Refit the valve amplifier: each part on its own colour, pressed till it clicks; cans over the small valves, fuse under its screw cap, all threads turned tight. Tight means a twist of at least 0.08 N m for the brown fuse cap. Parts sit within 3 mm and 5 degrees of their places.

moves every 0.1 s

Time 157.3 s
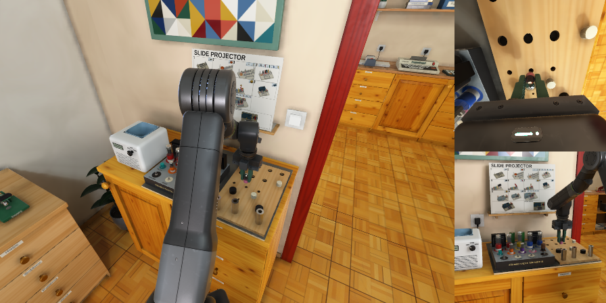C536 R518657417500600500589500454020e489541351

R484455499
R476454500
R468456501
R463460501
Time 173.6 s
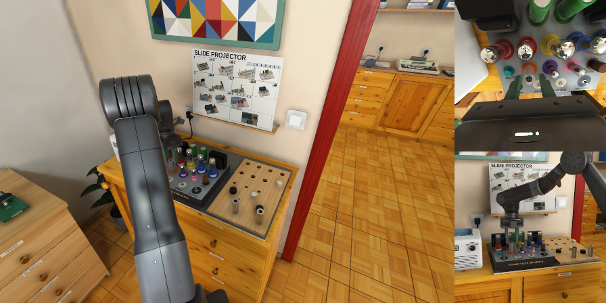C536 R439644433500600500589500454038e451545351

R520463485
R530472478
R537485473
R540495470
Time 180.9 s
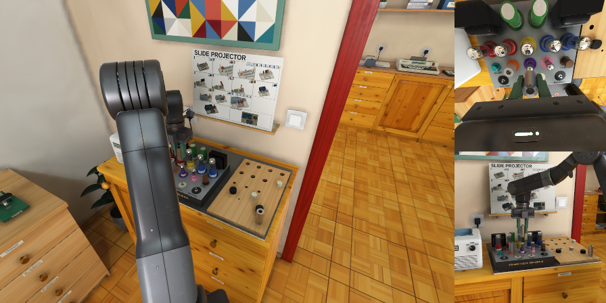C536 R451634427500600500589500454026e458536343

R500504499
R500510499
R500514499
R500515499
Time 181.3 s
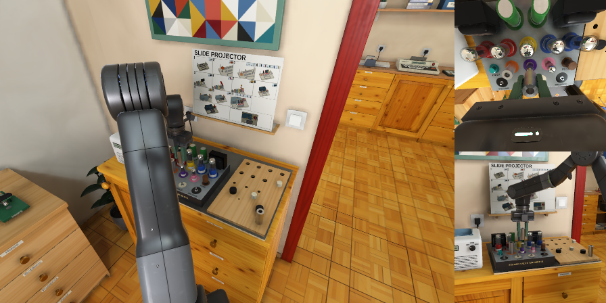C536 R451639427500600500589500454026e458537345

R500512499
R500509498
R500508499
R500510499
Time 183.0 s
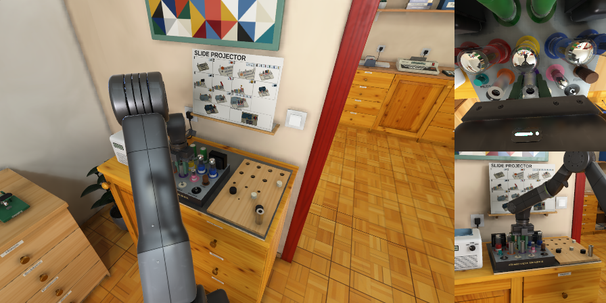C536 R450656427500600500589500454026e456543352

hold
hold
hold
R500505498
R500500498
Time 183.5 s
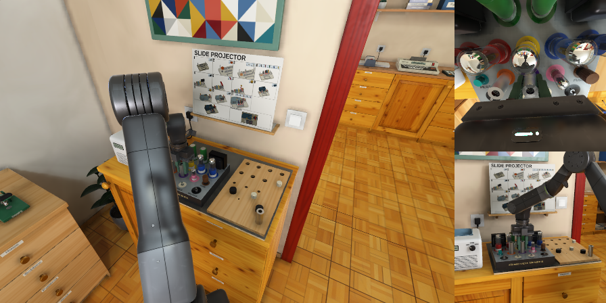C536 R450656427500600500589500454026e455544352

R500498498
hold
hold
R500498498500500500512
hold
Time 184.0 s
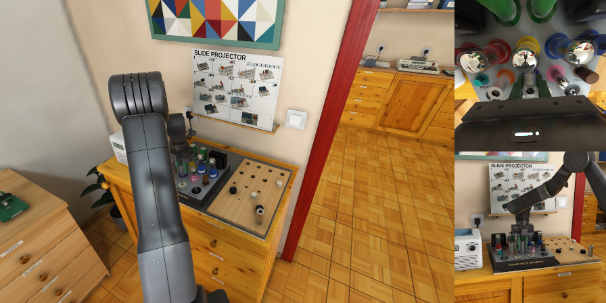C536 R451656427500600500589500454027e456543351

hold
hold
R500493499
R500482500
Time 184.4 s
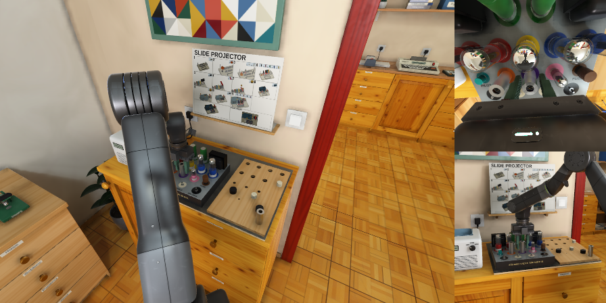C536 R451654427500600500589500454038e456543351

R502468498
R505458496
R515461489
R530476478
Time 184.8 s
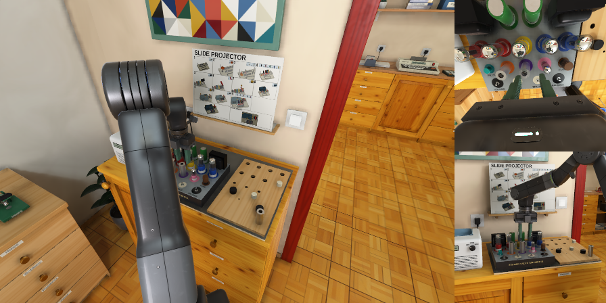C536 R455638424500600500589500454038e459536343

R540491471
R543500468
R544504468
R545504468
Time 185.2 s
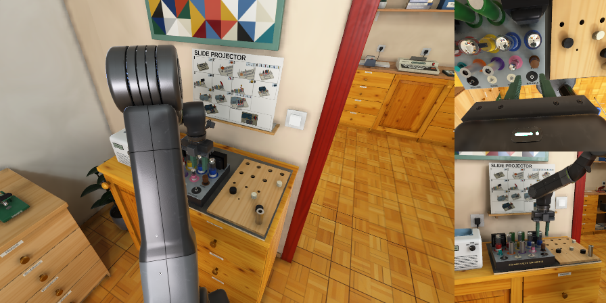C536 R474639410500600500589500454038e468529334

R544504468
R544504468
R544505468
R544505468
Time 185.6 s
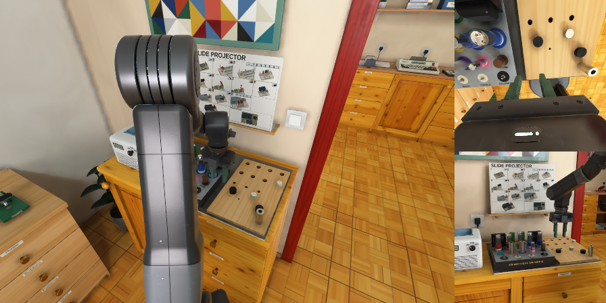C536 R491641398500600500589501454038e476524327

R544504468
R543504468
R543504467
R544505467
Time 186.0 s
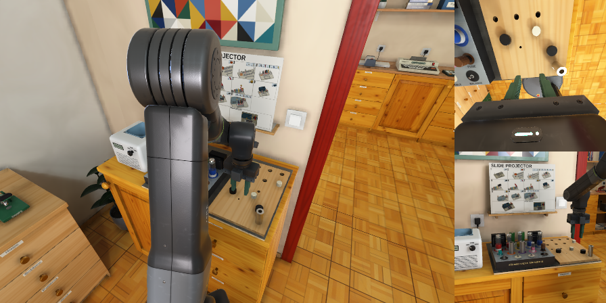C536 R512643383499600500589501454038e483522321

R542506469
R538509473
R528514479
R516518488
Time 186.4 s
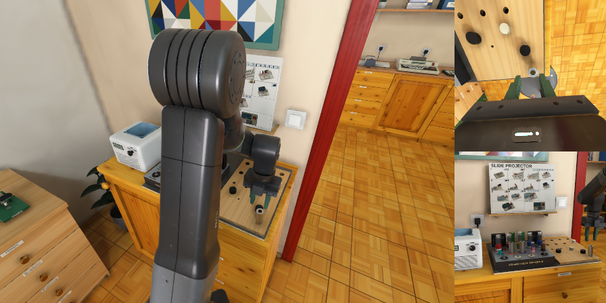C536 R526647373499600500589501454038e490522320

R506515495
R501508498
hold
R499499499
hold
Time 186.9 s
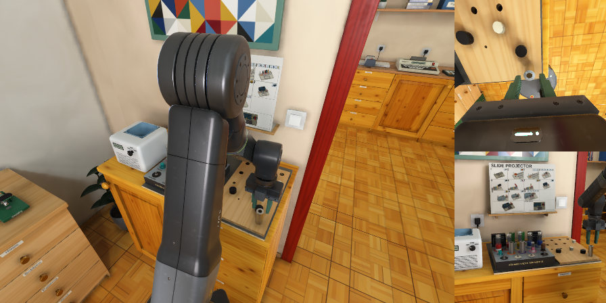C536 R528651372500600500589500454038e492523322

hold
hold
R498499500
hold
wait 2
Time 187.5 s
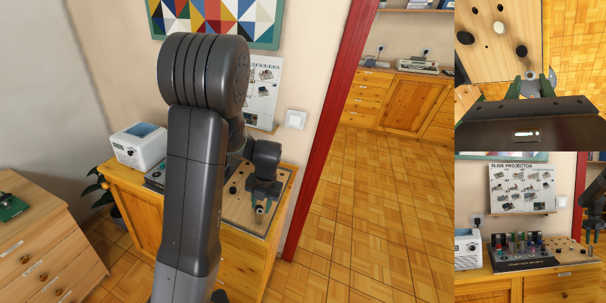C536 R528651372500600500589500454038e492523322

R499510499
R499520500
R499527500
R499527500
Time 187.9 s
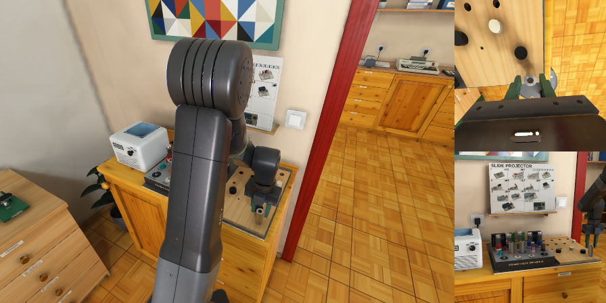C536 R527657372500600500589500454038e494526328

R500522499
R500514499
R499506499
hold
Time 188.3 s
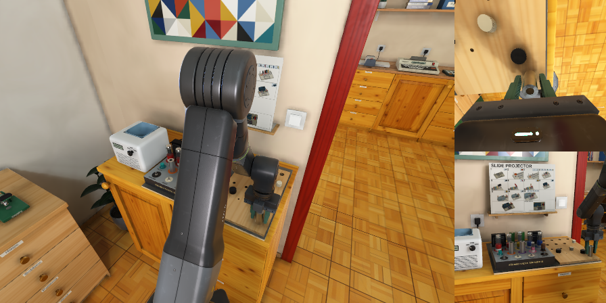C536 R527666372500600500589500454038e495529333

hold
hold
R500499499500500500462
hold
hold
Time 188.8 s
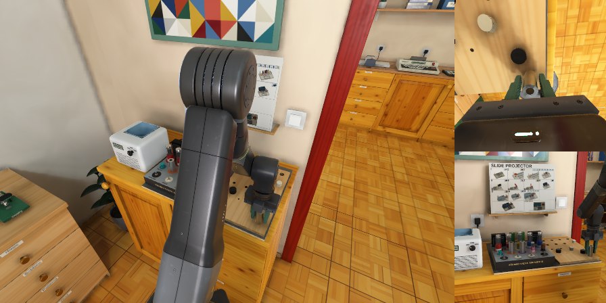C536 R528666372500600500589500454027e496529333

hold
hold
hold
R498495500
R495488502
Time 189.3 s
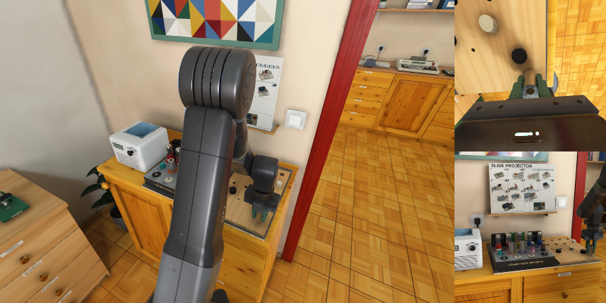C536 R527664373500600500589500454026e495529332

R490481506
R482476512
R474474518
R467475523
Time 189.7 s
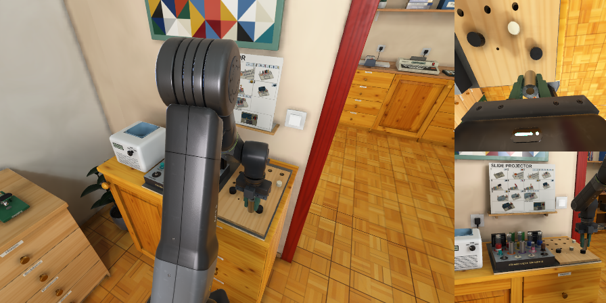C536 R520655378500600500589500454026e489525327

R464477526
R463478527
R463479527
R462481527
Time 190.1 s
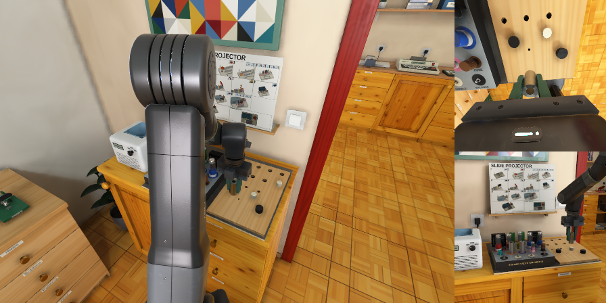C536 R503645391500600500589500454026e481524326

R462481527
R462481527
R462482527
R462482526
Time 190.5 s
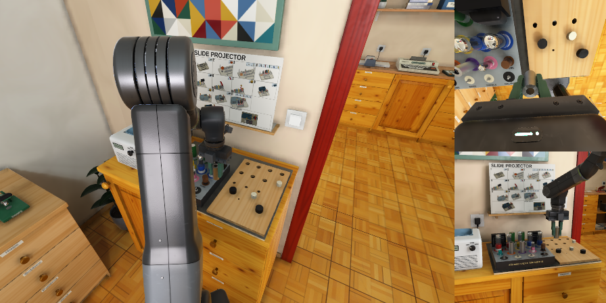C536 R486637403500600500589500454026e475525328

R462482527
R461484527
R462488527
R465492525
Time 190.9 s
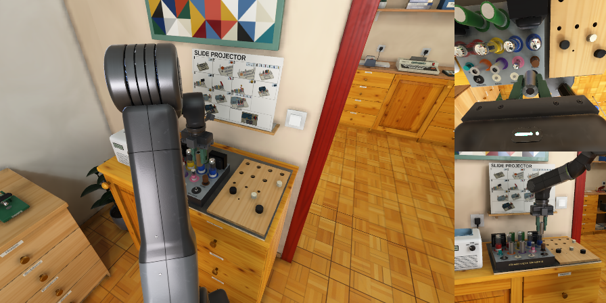C536 R470631416500600500589500454026e468528333

R473500519
R483509511
R492511505
hold
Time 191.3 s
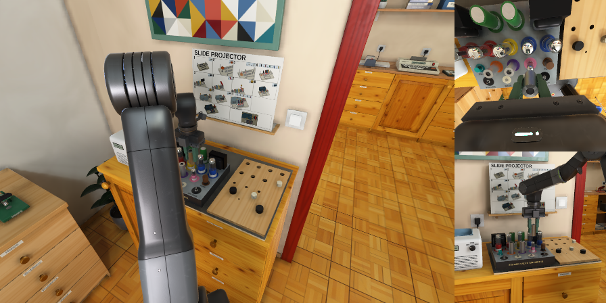C536 R463634420500600500589500454026e464532338

hold
hold
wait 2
R501500499
hold
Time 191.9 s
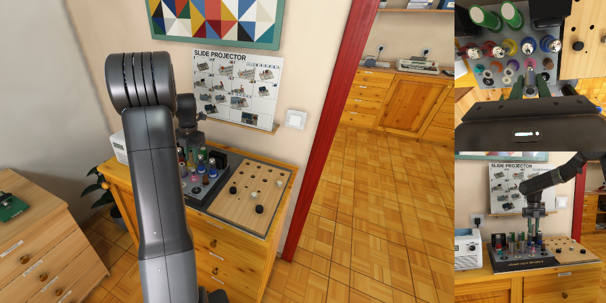C536 R463634420500600500589500454026e464532339

hold
hold
R500504499
R500509499
R500514499
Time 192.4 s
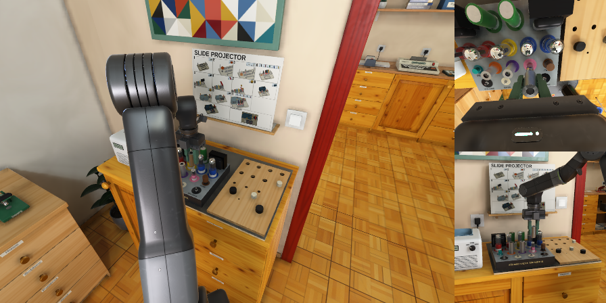C536 R464637420500600500589500454026e464532339

R500515499
R500512499
R500508498
R500508498
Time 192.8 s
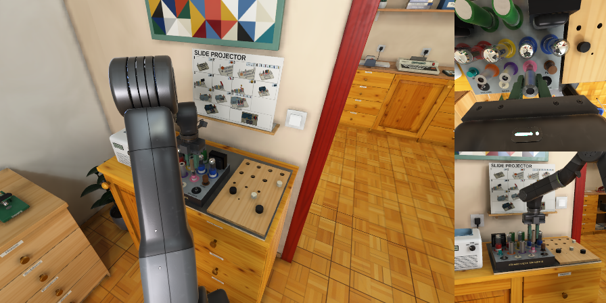C536 R464643420500600500589500454026e464534342

R500510499
R500515499
R500518499
R500518499
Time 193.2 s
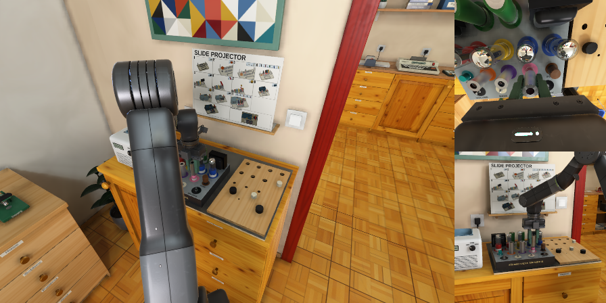C536 R464650420500600500589500454026e463536345

R500517499
R500513499
R500509499
R500504499
